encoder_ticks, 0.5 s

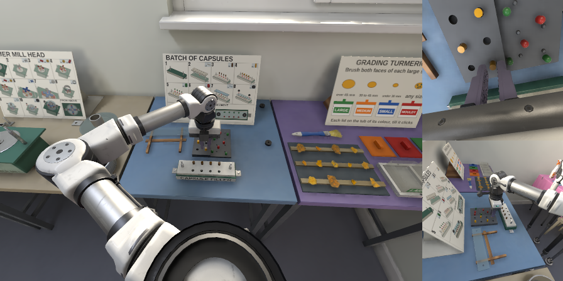R joints -63 89 92 114 92 88 129, 689 47 45, 0 0 -100, 0 -100 0, 15. Torso joints 605. Base. Camera 247 4 593, 65 3 -76, 5 -100 0
1332,3062,3095,3343,3090,3054,3517,15,605,0,0,2048

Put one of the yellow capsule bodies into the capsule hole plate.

1334,3053,3110,3341,3105,3044,3516,9,605,0,0,2048
